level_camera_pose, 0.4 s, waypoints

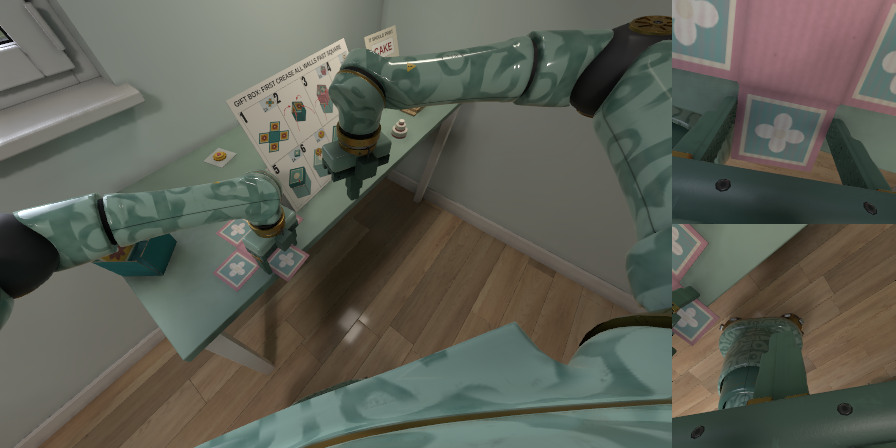R 35 382 352, 0 100 0, 89 0 45, 0. L -132 529 289, 0 100 0, 55 0 84, 80. Base. Head -18 54. Camera 1341, 0 81 58, 100 0 0
R509595338500600500589500545000 L467632322500600500555500584080 B500500500 E500500

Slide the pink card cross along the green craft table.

L460632313500600500567500574070
